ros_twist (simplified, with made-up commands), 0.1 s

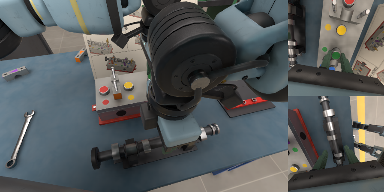R 340 -13 943, 0 0 -100, -93 -37 0, 54. L 514 27 952, 0 1 -100, 94 35 0, 29. Base. Head 8 51. Camera 212 10 1232, 62 8 -78, 13 -99 0

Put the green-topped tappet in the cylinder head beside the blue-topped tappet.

right_twist: {linear: {x: 0.000, y: 0.000, z: 0.000}, angular: {x: 0.00, y: 0.00, z: 0.00}}
right_gripper: {position: 0.054}
left_twist: {linear: {x: -0.006, y: -0.001, z: -0.058}, angular: {x: 0.00, y: 0.00, z: 0.00}}
left_gripper: {position: 0.000}
cmd_vel: {linear: {x: 0.000, y: 0.000}, angular: {z: 0.00}}
head: {pan: 0.00, tilt: 0.00}
